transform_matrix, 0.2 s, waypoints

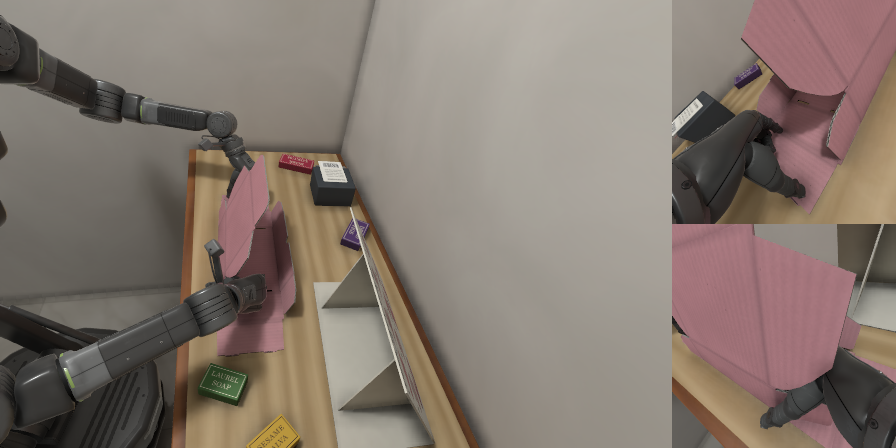R 488 75 38, -40 61 -69, 90 42 -15, 72, tips 15 -13 122, 16 106 123, 6 44 75, -10 40 66, -22 39 60. L 457 383 27, -6 -15 -99, -93 37 0, 61, tips 14 6 124, 14 -97 126, 6 -44 74, -10 -41 66, -21 -39 60. Base. Camera 576 -461 716, 14 75 -65, 98 -2 19
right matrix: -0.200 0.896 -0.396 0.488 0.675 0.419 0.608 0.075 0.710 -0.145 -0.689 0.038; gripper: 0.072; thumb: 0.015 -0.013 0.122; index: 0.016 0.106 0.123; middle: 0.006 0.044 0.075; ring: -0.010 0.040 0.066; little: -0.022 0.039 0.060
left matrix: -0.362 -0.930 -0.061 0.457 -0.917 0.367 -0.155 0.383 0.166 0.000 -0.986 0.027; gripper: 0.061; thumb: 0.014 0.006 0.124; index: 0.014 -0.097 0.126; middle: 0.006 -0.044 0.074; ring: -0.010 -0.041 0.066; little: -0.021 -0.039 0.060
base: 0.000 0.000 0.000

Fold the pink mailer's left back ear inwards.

right matrix: -0.171 0.887 -0.430 0.487 0.708 0.414 0.573 0.077 0.685 -0.206 -0.698 0.032; gripper: 0.060; thumb: 0.015 -0.011 0.123; index: 0.015 0.106 0.124; little: -0.021 0.039 0.059
left matrix: -0.375 -0.925 -0.062 0.455 -0.911 0.380 -0.159 0.382 0.171 -0.003 -0.985 0.014; gripper: 0.046; thumb: 0.009 -0.012 0.126; index: 0.015 -0.091 0.127
